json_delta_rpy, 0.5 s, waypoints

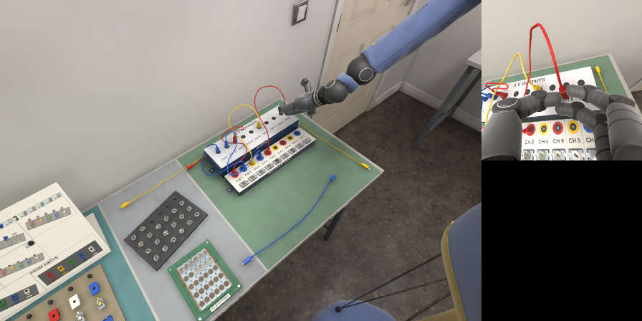R 511 -749 159, 62 -35 -71, -70 -65 -29, 0, tips 0 -11 160, 15 16 162, -15 0 156. Base. Camera 494 119 921, 15 -60 -79, -98 -20 -4

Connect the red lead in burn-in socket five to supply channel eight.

{"arm": {"position": {"x": 5.1, "y": -5.1, "z": -32.0}, "rotation": {"roll": -0.3, "pitch": -0.6, "yaw": 0.1}, "thumb": {"thumb_x": 0.0, "thumb_y": 15.5, "thumb_z": -10.0}, "index": {"index_x": 0.0, "index_y": -21.5, "index_z": -11.5}, "middle": {"middle_x": 0.0, "middle_y": -4.0, "middle_z": -2.5}}}
